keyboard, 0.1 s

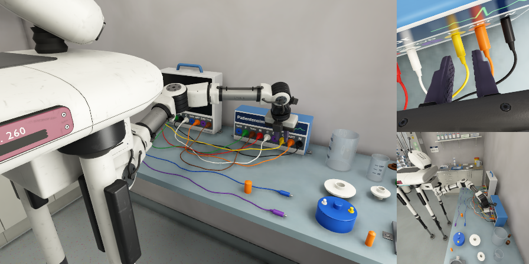R 327 455 917, 23 91 33, 81 1 -59, 24. Base. Camera 535, -1 42 91, 100 2 0

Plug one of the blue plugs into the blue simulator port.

> a3 r1 s12 e4
